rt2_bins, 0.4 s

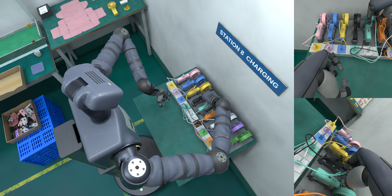R 589 4 124, 13 6 -99, 1 100 6, 0, tips 14 39 124, 16 56 126, 7 45 62, -10 42 56, -22 42 51. L 357 105 159, -8 -52 -85, -86 -40 33, 11, tips 18 -29 106, 18 -65 108, 6 -44 74, -10 -40 66, -21 -39 60. Base. Camera 164 -349 1224, 9 46 -88, 89 -44 -14

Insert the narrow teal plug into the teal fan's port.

0 126 126 112 136 130 118 255 128 128 128 128 128 128 128 128 128 128 128 128 128 128 128 128 128 128 128 128 128 227 128 128 128 128 128 128 128 128 128 128 128 128 128 128 128 128 128 128
